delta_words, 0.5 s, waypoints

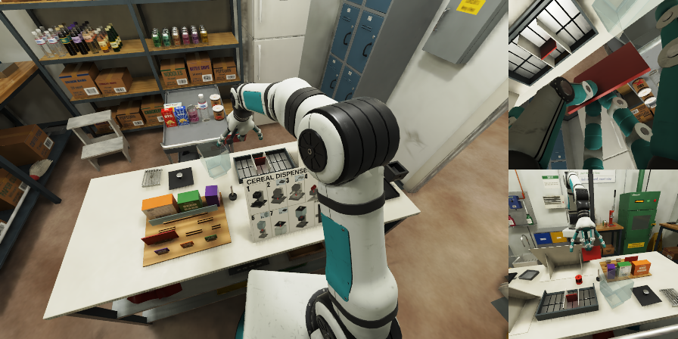R -64 534 657, -14 91 40, -23 -42 88, 1, tips 0 -7 146, 89 -29 145, 6 8 148, -5 7 147, -89 -29 145. Base. Camera 854, 0 76 65, 100 0 0

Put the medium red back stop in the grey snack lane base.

R right 28 down 102 away 43 tipaway 5 tipleft 1 open 3t501518488i500500500m490488491r512482486l499500500 B500500500
